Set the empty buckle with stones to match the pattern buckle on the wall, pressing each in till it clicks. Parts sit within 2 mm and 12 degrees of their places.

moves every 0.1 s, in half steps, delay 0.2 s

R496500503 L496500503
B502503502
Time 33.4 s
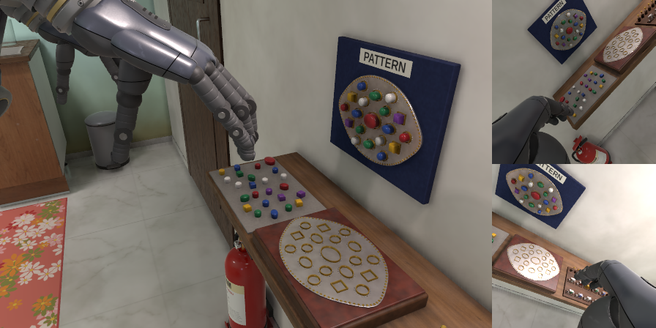C528 R479535329500600500599500514096t515488623i521606624m504606625r487607622l472604602e398536334 L427545407500600500401500486096t515512623i521394624m504394625r487393622l472396602e355551432

B509510507
B517519513
B525528519
L503508511 B531536524
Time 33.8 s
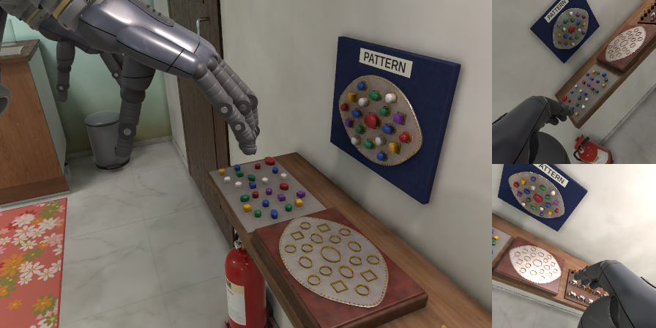C528 R480534332500600501599500515096t515488623i521606624m504606625r487607622l472604602e399536336 L427544410500600501401500485096t515512623i521394624m504394625r487393622l472396602e355551434

B536542528
B540545530
B541547532
B540546532
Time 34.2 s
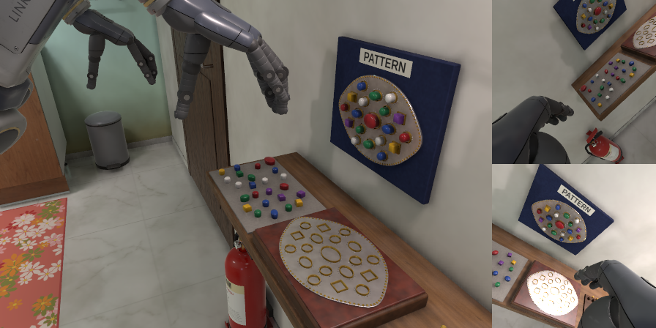C528 R491535362500600500597500523096t515488623i521606624m504606625r487607622l472604602e408536356 L432546436500600500403500477096t515512623i521394624m504394625r487393622l472396602e357551450

B538544530
B534540526
B529533522
B522525517
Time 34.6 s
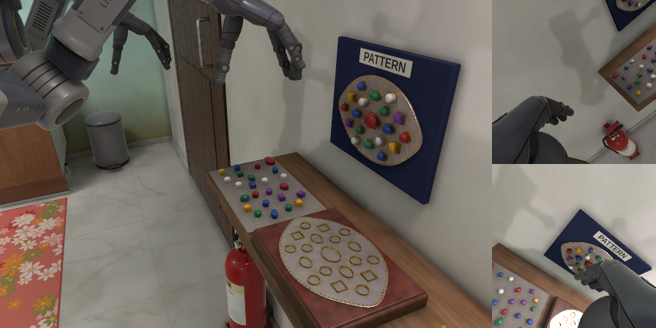C528 R499535393500600500595500531096t515488623i521606624m504606625r487607622l472604602e417536384 L434546462500600500405500469096t515512623i521394624m504394625r487393622l472396602e358551472

B514516512
B506507505
hold
hold
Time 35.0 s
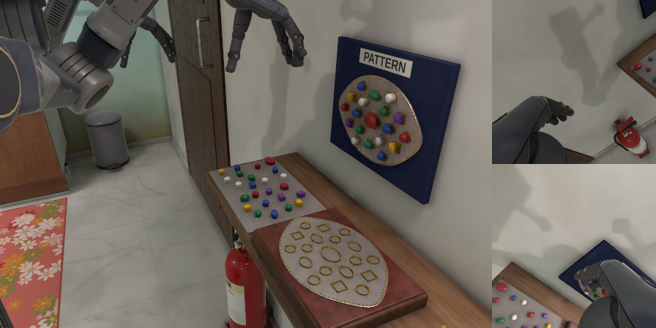C528 R502535415500600500593500536096t515488623i521606624m504606625r487607622l472604602e422536400 L434546480500600500407500464096t515512623i521394624m504394625r487393622l472396602e358551486

hold
hold
hold
R497500503
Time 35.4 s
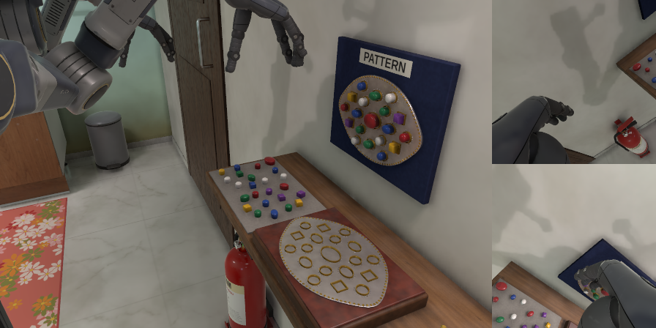C528 R502535413500600500593500536096t515488623i521606624m504606625r487607622l472604602e422536400 L434545478500600500407500464096t515512623i521394624m504394625r487393622l472396602e358551486

hold
hold
hold
hold
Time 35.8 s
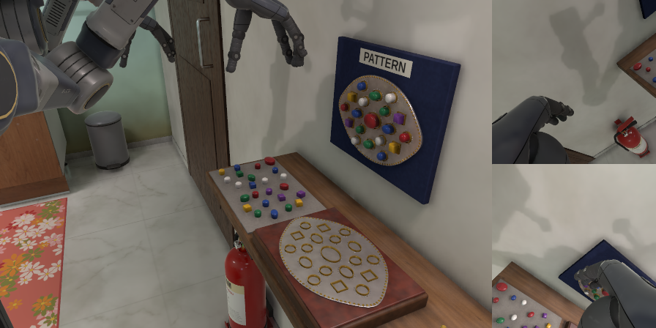C528 R502535414500600500593500536096t515488623i521606624m504606625r487607622l472604602e422536400 L434545479500600500407500464096t515512623i521394624m504394625r487393622l472396602e358551486

Ri499500500m500495500r500499500
Ri497500500m500471496r500482501l500495503
Ri495500500m501446477r501452490l503467506
Ri495500500m502447460r502437461l507440489
Rm502468455r502455449l507442460
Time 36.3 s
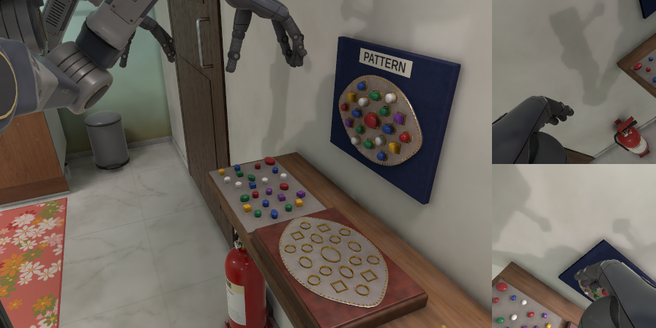C528 R502535414500600500593500536096t515488623i521606624m504603625r487606622l472604602e422536400 L434545479500600500407500463096t515512623i521394624m504394625r487393622l472396602e358551486

Rl502469454
Rm500499489r501498480l501494469
Rm500499496l501501491
Rr500500495l501501496
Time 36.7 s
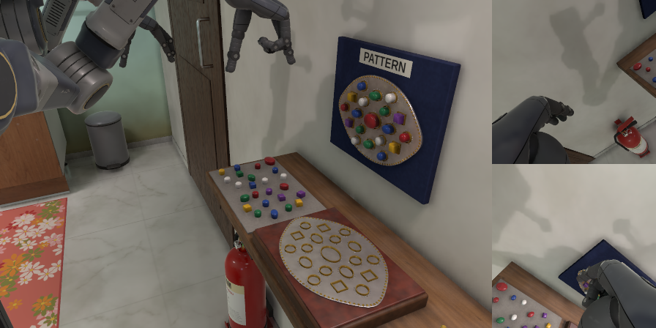C528 R502535414500600500593500536072t515488623i515605624m506544578r490540574l478537572e422536400 L434545479500600500407500463096t515512623i521394624m504394625r487393622l472396602e358551486

Rr500500498l501500498
Rl500500498
Rl500500499
hold
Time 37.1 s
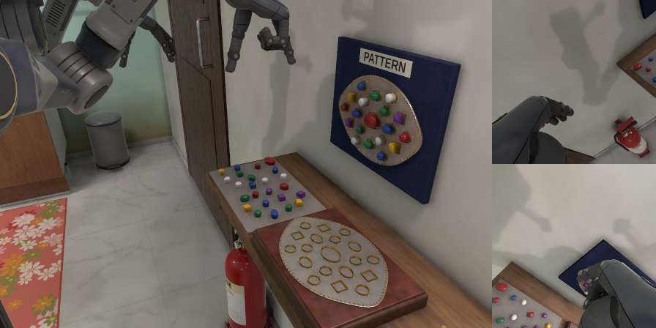C528 R502535414500600500593500536072t515488623i515605624m506544574r490540567l479539561e422536400 L434545479500600500407500463096t515512623i521394624m504394625r487393622l472396602e358551486

hold
R500506494500494500500t500504501i500491502
R504516487500488500500t500512502i500483502
R507524480500482500500t500511501i500484501
R511530475500476500500t500513500i500489500
R514538469500470500500t500510500i500496500
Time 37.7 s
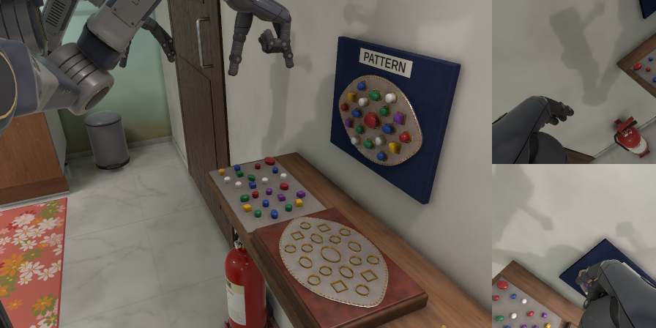C528 R503536413500600500591500541063t515492624i515597626m506543574r490540567l479539560e423536400 L434545479500600500407500463096t515512623i521394624m504394625r487393622l472396602e358551486

R514544464500466500500t500510500i500495500
R516546461500464500500t500503500i500494500m500500499r500500499l500500499
R518548459501462499500t500502500i500498500m500501500l501500500
R518548459501462499500t500502500i500498500m500501500e546508493
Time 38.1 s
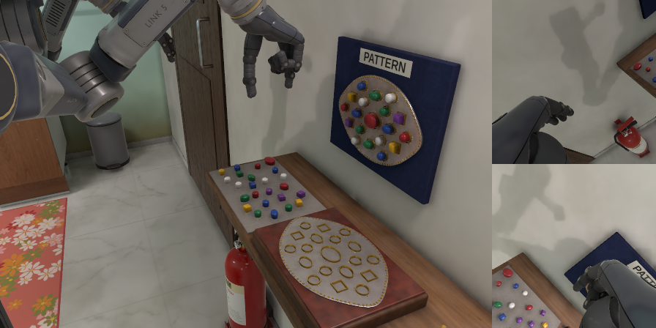C528 R506545406499600500580500560043t515507625i515586626m506543574r490540567l479539560e427540399 L434545479500600500407500464096t515512623i521394624m504394625r487393622l472396602e358551486

R516546461499462499500t500507500i500494500m500500498r500500498l500500499
R516546461499462499500t499500500i500499500m500499500r500500501l500500501
R516546461500464500500t500501500i500502500r500500501l500500501
R514540467500468500500t500499500m500500502l500500501
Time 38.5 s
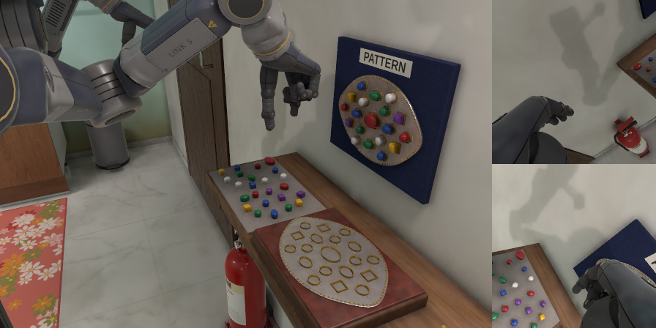C528 R510554398500600500563500578039t515509625i515582626m506544574r490540566l479539559e436542398 L434545479500600500407500464096t515512623i521394624m504394625r487393622l472396602e358551486

R511532472500474500500
R507526480500480500500
R504518487500486500500
R501508493500492500500
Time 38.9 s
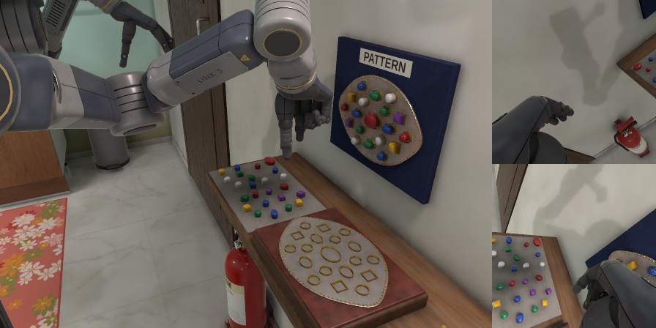C528 R514564389500600500538500592037t515511625i515582626m506543574r490540566l479539560e447546394 L434545479500600500407500464096t515512623i521394624m504394625r487393622l472396602e358551486

hold
hold
hold
hold
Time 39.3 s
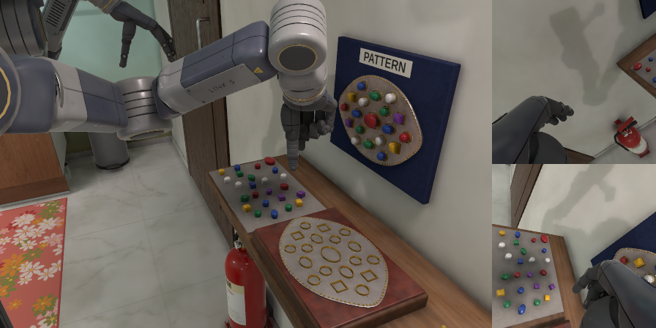C528 R515567387500600500531500595037t515511625i515583626m506544575r490540566l478539560e450547392 L434545479500600500407500463096t515512623i521394624m504394625r487393622l472396602e358551486

hold
R496500502
hold
R496500502
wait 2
R487506518500504500500t500509500i500492500e481500507
R477516538500510500500t500512500i500488500e458506511
R469524556499514499500t500512500i500488500e440514510
R465528566499516499500t500511500i500488500e427518507
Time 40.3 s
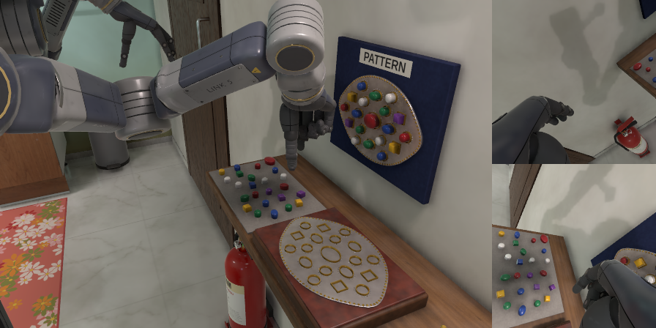C528 R515567387500600500532500595037t515511625i515582626m506544575r490540566l478539560e447547393 L434545479500600500407500463096t515512623i521394624m504394625r487393622l472396602e358551486

R460532574500518500500t500501499i500497499m500500499e421520502
R456538579500518500500t500506498i500492498m500500497r500500497l500500498e419522495
R456542582500516500500t500501500i500499500m500500499r500500499l501500500e423522490
R458544580501516499500t500504500i500495500l501500499e430520485
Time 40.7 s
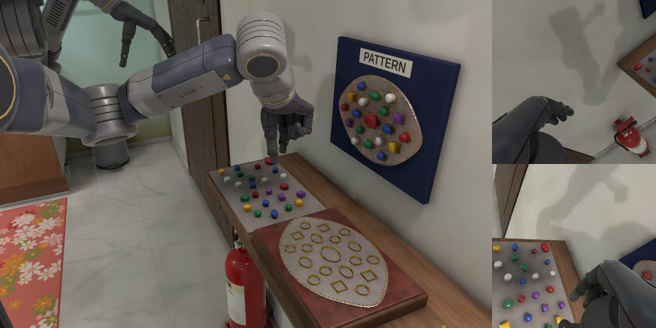C528 R508574402500600500544500590014t515526625i515567626m506544574r490540566l478539560e431551395 L434545479500600500407500463096t515512623i521394624m504394625r487393622l472396602e358551486

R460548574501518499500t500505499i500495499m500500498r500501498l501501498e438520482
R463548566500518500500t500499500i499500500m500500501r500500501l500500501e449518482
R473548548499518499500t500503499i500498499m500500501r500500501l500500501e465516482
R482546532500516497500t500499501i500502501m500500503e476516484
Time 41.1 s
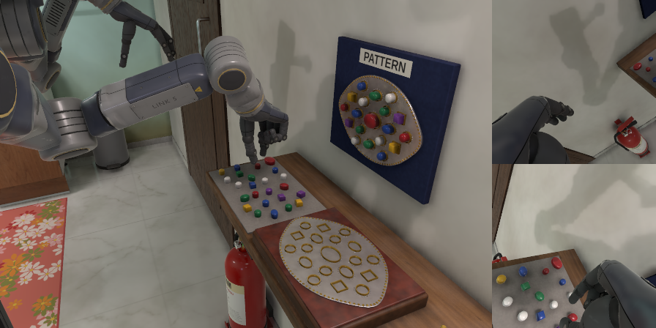C528 R499584420500600500555500583009t515529624i515562625m506544573r490540565l479539558e414555391 L434545479500600500407500464096t515512623i521394624m504394625r487393622l472396602e358551486

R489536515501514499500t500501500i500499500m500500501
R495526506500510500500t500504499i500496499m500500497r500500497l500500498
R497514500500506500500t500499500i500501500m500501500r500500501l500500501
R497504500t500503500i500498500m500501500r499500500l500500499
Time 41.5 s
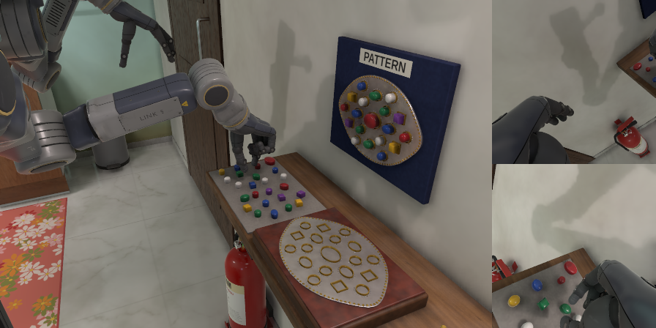C528 R495593427500600500565500576008t515530624i516563625m506543574r490540566l479539559e406559387 L434545479500600500407500464096t515512623i521394624m504394625r487393622l472396602e358551486

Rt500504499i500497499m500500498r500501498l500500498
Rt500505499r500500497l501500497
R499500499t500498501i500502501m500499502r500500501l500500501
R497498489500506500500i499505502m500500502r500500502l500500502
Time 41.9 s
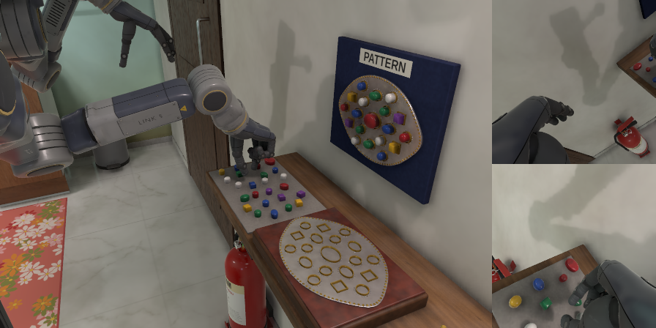C528 R495595427500600500567500574004t515533623i516560624m506544573r490540565l478539558e406560387 L434545479500600500407500464096t515512623i521394624m504394625r487393622l472396602e358551486

R494496473500512500500m500500502r500500502
R493496456499516499500m500500501r500500501
R493498442499518499500t500499500l501500501
R490500427500520500500e482508484
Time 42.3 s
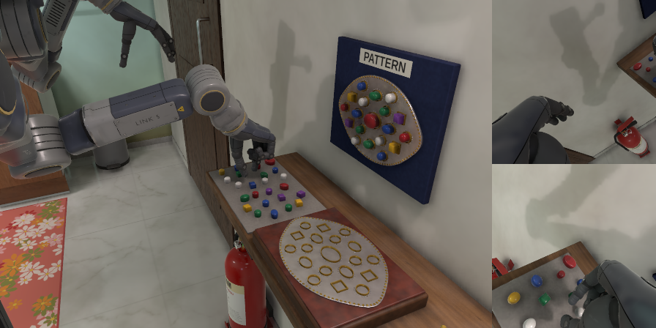C528 R495595424500600500571500571006t515531624i515563625m507544573r490540565l478539559e404560386 L434545479500600500407500463096t515512623i521394624m504394625r487393622l472396602e358551486

R490502418500522500500e482508484
R492502425500520500500e485508487
R492502440499520501500
R495502458499518501500
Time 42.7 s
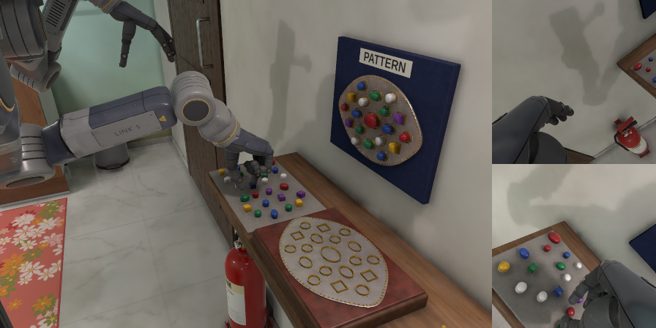C528 R493594409500600500581499559007t515531624i515563626m507543574r490540566l479539560e399563381 L434545479500600500407500463096t515512623i521394624m504394625r487393622l472396602e358551486

R496504472499512499500
R496504486499506499500
hold
hold
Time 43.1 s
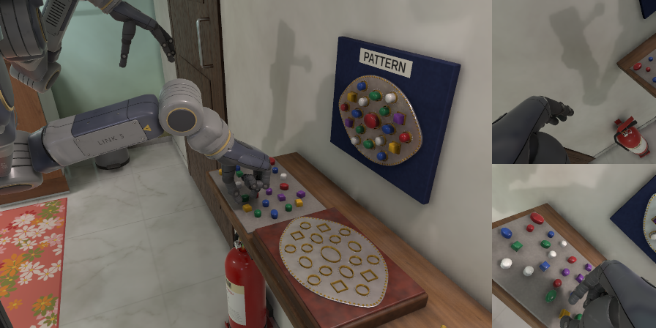C528 R493595398500600500587500549007t515531624i515563626m507543574r490540566l479539560e396564379 L434545479500600500407500463096t515512623i521394624m504394625r487393622l472396602e358551486

hold
hold
R499510501
R499522501500502500500
R499522501
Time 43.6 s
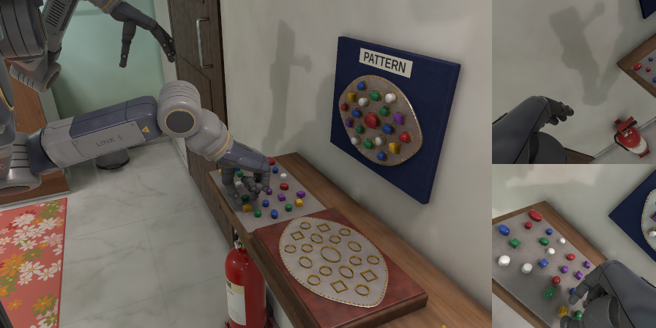C528 R493595398500600500588500548007t515531624i515563626m507543574r490540566l479539560e395564379 L434545479500600500407500463096t515512623i521394624m504394625r487393622l472396602e358551486

R497514503
R497508503
hold
hold
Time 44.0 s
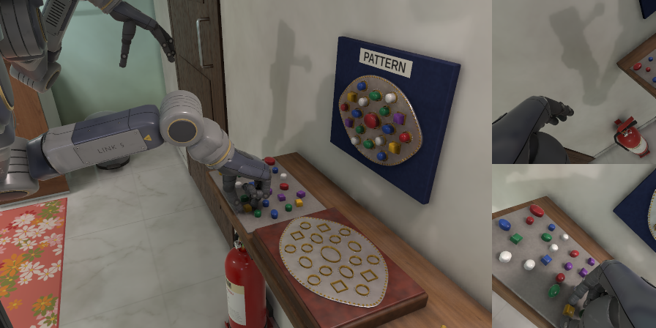C528 R493599398500600500588500547007t515531624i515563626m507543574r490540566l479539560e395565377 L434545479500600500407500464096t515512623i521394624m504394625r487393622l472396602e358551486

Rt500504500i501496500
Ri501495500
Rt500504500i501494500
Rt500504500i501494500
Rt500501500i500497499
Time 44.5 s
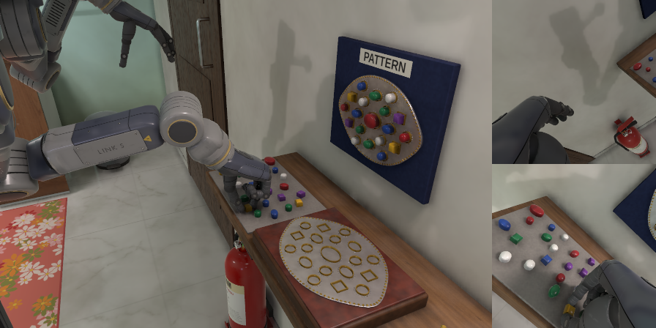C528 R493599398500600500588500547003t515533624i516560626m507543574r490540566l479539560e395565377 L434545479500600500407500463096t515512623i521394624m504394625r487393622l472396602e358551486

Rt500505498i501493497m500500498r500500499l500500499
R496500499t500507498i501492497m500500497r500500497l500500497
R497488500t500508498i501492498m500500497
R500474500500502500500t501508498m500500497r500500497
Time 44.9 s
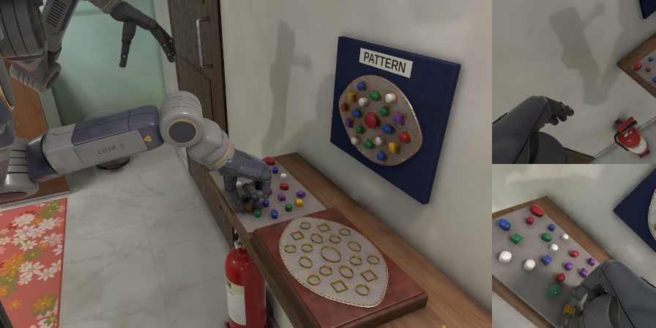C528 R493600398500600500588500547002t515534624i516558625m507543573r490540565l479539559e395565377 L434545479500600500407500463096t515512623i521394624m504394625r487393622l472396602e358551486

R507460495500504500500m500500497r500500497l501501498
R515450486500504500500m500500497l501501498
R537452471500504500500m500500497r500500497l500501498e555478544
R557464454500506500500e579480547
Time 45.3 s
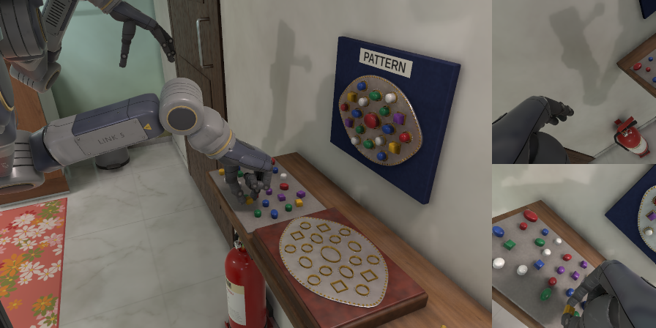C528 R494593397500600500589500545001t515534624i516558626m507544569r490540562l479540556e397564380 L434545479500600500407500463096t515512623i521394624m504394625r487393622l472396602e358551486

R571478445500506500500m500500497r500501498l500500498e596488537
R576488442500504500500e604490528
R573496442500504500500e600492517
R568502445499506499500m500501499r500501499l500501499e590494508
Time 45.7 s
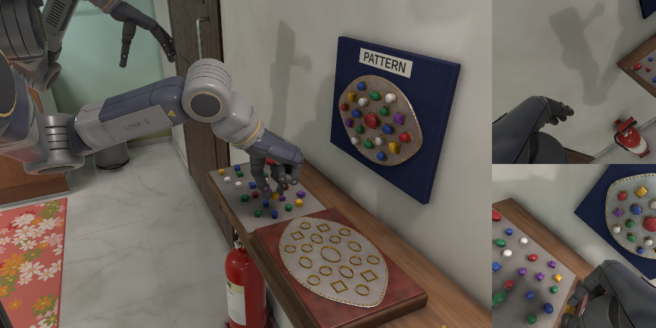C528 R508586387500600500591500542001t515534624i516558626m507544566r490541559l479540554e411560388 L434545479500600500407500463096t515512623i521394624m504394625r487393622l472396602e358551486

R556506456500506497500
R542510465501506499500
R524516479
R511518491499504499500
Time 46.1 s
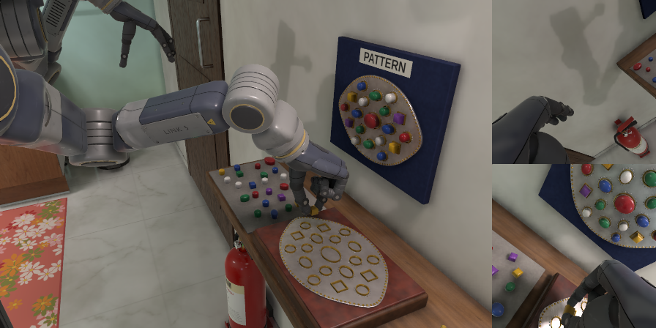C528 R522587375500600500592500538002t515534624i516558626m507545565r490542558l478541553e430558390 L434545479500600500407500464096t515512623i521394624m504394625r487393622l472396602e358551486

R503512497
hold
hold
hold
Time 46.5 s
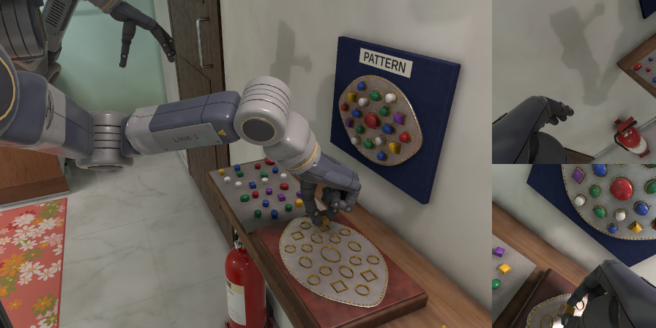C528 R525590373500600500593500536002t515534624i516558626m507545565r490542558l478541552e433560389 L434545479500600500407500463096t515512623i521394624m504394625r487393622l472396602e358551486

R499506501
R499512501
R497512503
R497508503t501506498i501494498
R497504500t500502499i500498499
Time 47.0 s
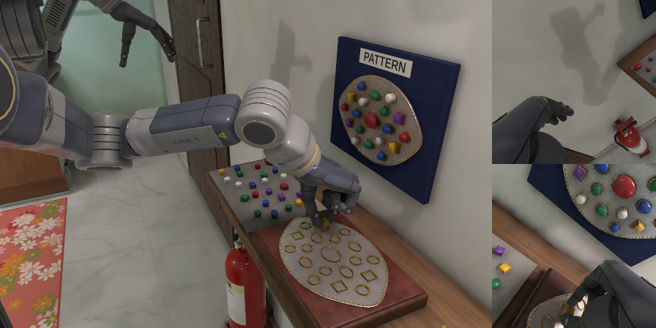C528 R525591373500600500593500536002t515534624i516558626m507545565r490542558l478541552e433560389 L434545479500600500407500463096t515512623i521394624m504394625r487393622l472396602e358551486

Rt500499500i500501500
Rt500498500i500502500
Rt500497500i500503500
Rt500496500i499504500
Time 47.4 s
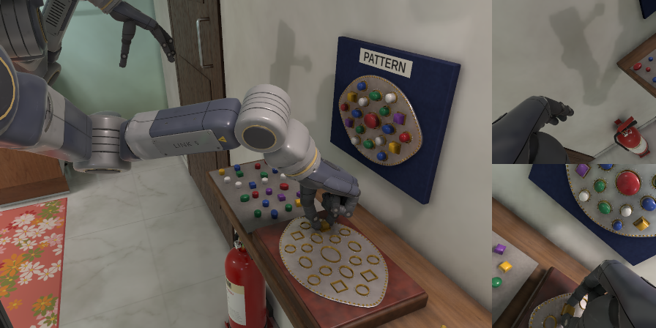C528 R525592373500600500593500536003t515533624i516559626m507545565r490542558l478541552e432561388 L434545479500600500407500463096t515512623i521394624m504394625r487393622l472396602e358551486

Rt500497500
Rt500499500
hold
hold
R499488501
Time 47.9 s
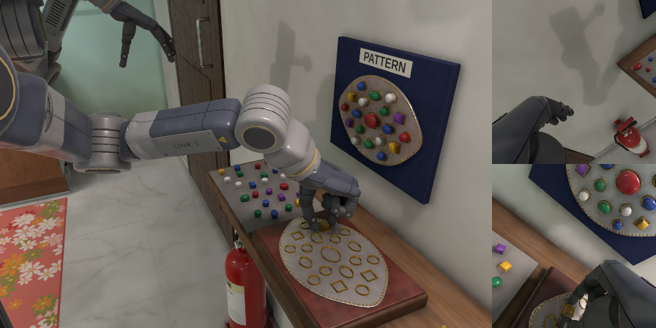C528 R525592373500600500593500536009t515530624i515563626m507545565r490542558l478541552e432561388 L434545479500600500407500463096t515512623i521394624m504394625r487393622l472396602e358551486

R496478502
R487476496497502506500i500501500m500500502r500499502l500499502
R480482493495500512500r500499504e519478512
R481490494495500512500m500498505l501498503
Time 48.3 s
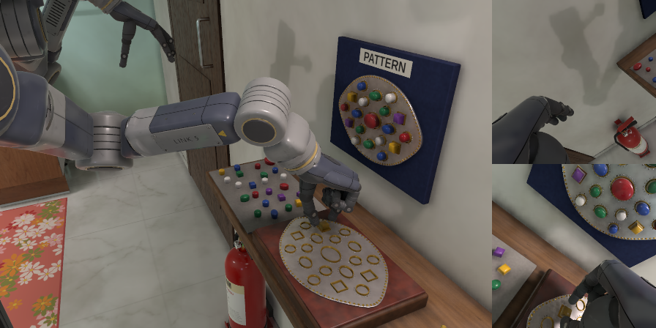C528 R525589373500600500593501536009t515530624i515563626m507545565r490542558l478541552e433560389 L434545479500600500407500463096t515512623i521394624m504394625r487393622l472396602e358551486

R487498496498500509500i500500499m500499504l501498503
R493506499r500500502l501499503
R496510502i500499500m499500502r500500502l500499502
R497514500m499500502l500500502
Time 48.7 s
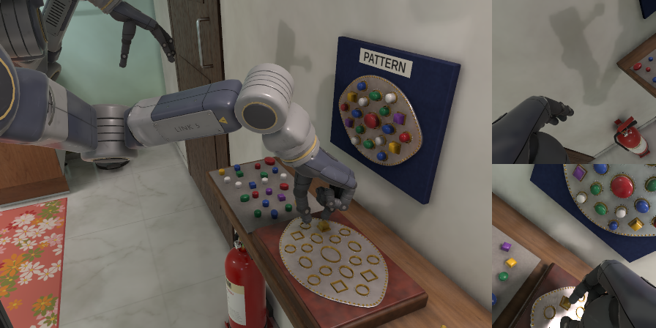C528 R522588372492600497593508536009t515530624i515564626m507543569r490541562l479539556e435557391 L434545479500600500407500463096t515512623i521394624m504394625r487393622l472396602e358551486

R497516500m500500502r500500502
R496524499m500500502
R496532499m500500502r500500502l500501501
R494536497i499503501m500500502
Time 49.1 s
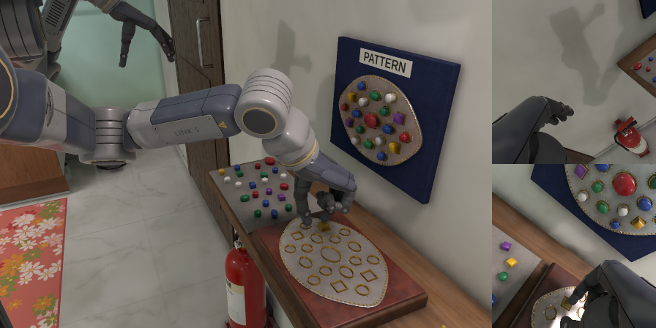C528 R522589372493600498593507536007t515530624i515562625m506543572r490541564l479539558e435558390 L433545479500600500407500463096t515512623i521394624m504394625r487393622l472396602e358551486

R493538496l500500501
R491538495i499506502
Ri499507502
Ri498509503
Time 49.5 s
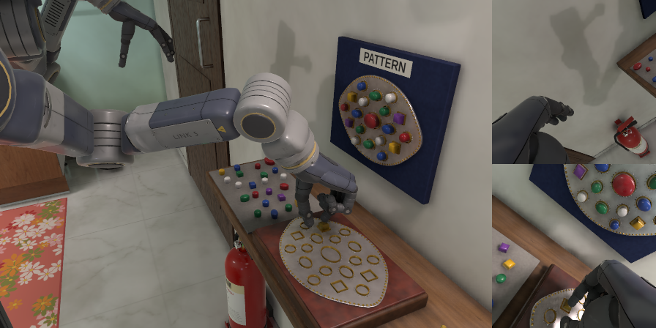C528 R523590372496600499593505536006t515530624i516559624m506543574r490541566l479539559e434559389 L433545479500600500407500463096t515512623i521394624m504394625r487393622l472396602e358551486

Ri498510503
R488532495i498511504
R487514496i498512504
R487494499
R485486508496494504500i498510502e503486508
R480482522499488501500i499505500
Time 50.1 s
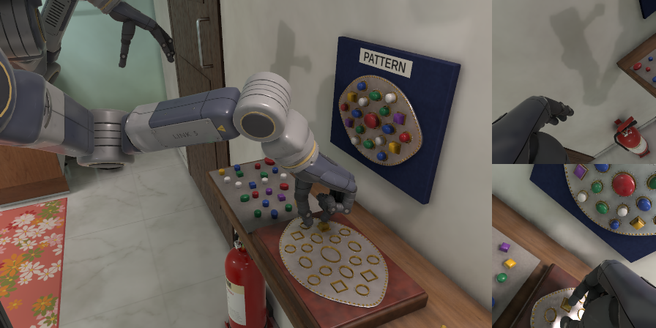C528 R523590372495600499593505536007t515530624i516560624m507543574r490541566l479539560e434559390 L433545479500600500407500463096t515512623i521394624m504394625r487393622l472396602e358551486

R472484528500478500500i501496499
R471490530501468499500i501494498
R471496530503464500500
R472498531501462501500
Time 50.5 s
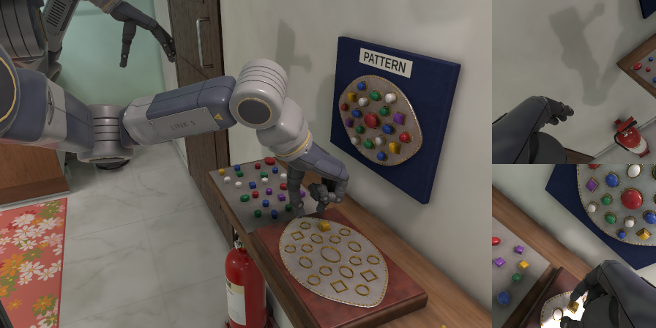C528 R518586376493600497589508544011t515530624i514569627m507543574r490541566l479539560e432557391 L434545479500600500407500464096t515512623i521394624m504394625r487393622l472396602e358551486

R472498531501462499500i500499500
R469500531503464500500e503498500
R469500531503464500500e504496501
R472500531503462500500e506500500
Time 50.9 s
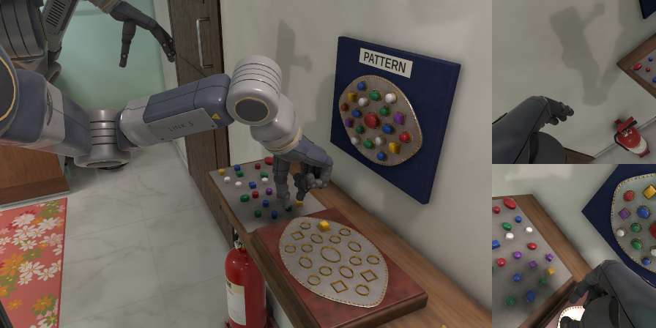C528 R514586381494600496575507565009t515530624i515564625m507543574r490541566l479539560e431559390 L434545479500600500407500464096t515512623i521394624m504394625r487393622l472396602e358551486

R472502531501462499500
R472502531503464500500
R469502531503464500500
R471502530503462500500
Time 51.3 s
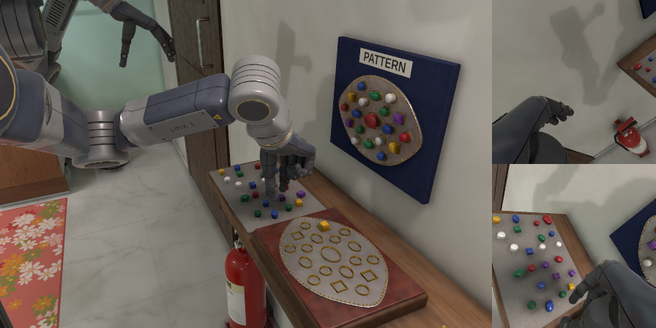C528 R507586389496600496551505586008t515530624i515564625m507543574r490541566l479539560e430559390 L434545479500600500407500463096t515512623i521394624m504394625r487393622l472396602e358551486

R472504531503462500500
R472504531503464500500e504498501
R469506531501464499500e504498501
R471508530501464499500e504502498
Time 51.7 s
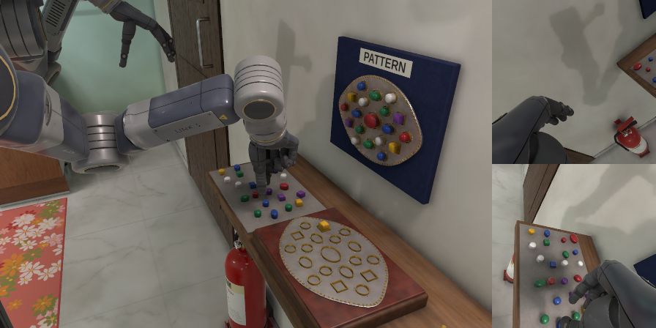C528 R501586396498600497524503597008t515530624i515564625m507543574r490541566l479539560e430561389 L434545479500600500407500463096t515512623i521394624m504394625r487393622l472396602e358551486

R472510528503462500500
R475514528503462500500
R477522525503464500500
R480526520503466500500
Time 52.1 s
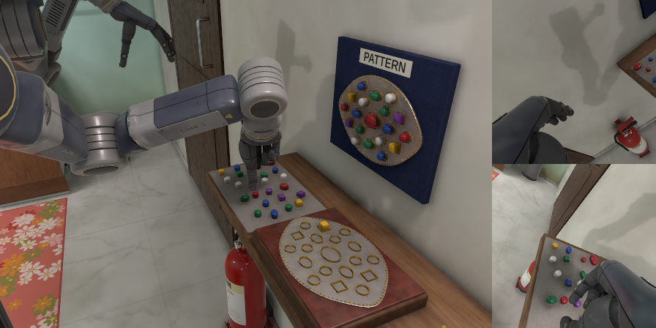C528 R495588403499600498496502600008t515530624i515564625m507543574r490541566l479539560e430561388 L434545479500600500407500463096t515512623i521394624m504394625r487393622l472396602e358551486

R487528512501470499500
R493526505501476499500
R496514502
R497504500500496500500
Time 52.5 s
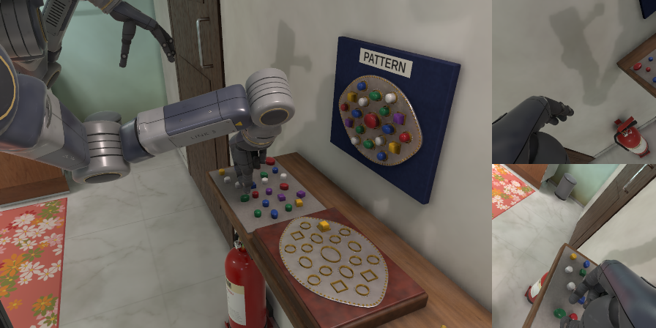C528 R492593407500600499472501596008t515530624i515564625m507543574r490541566l479539560e431564386 L434545479500600500407500463096t515512623i521394624m504394625r487393622l472396602e358551486

hold
hold
R499512501e506496503
R501522501
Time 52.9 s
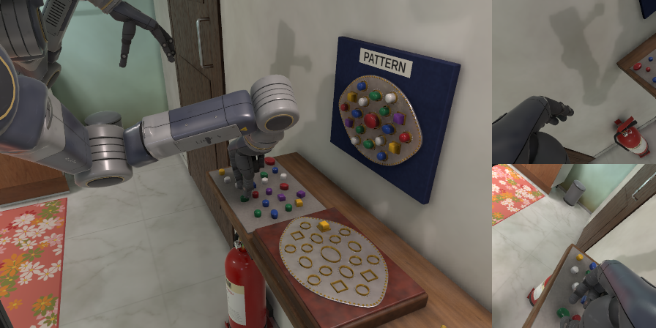C528 R491595407500600500464500593008t515530624i515564625m507543574r490541566l479539560e432565385 L434545479500600500407500464096t515512623i521394624m504394625r487393622l472396602e358551486

R499522501
R497516500
R497508500501500499500
hold
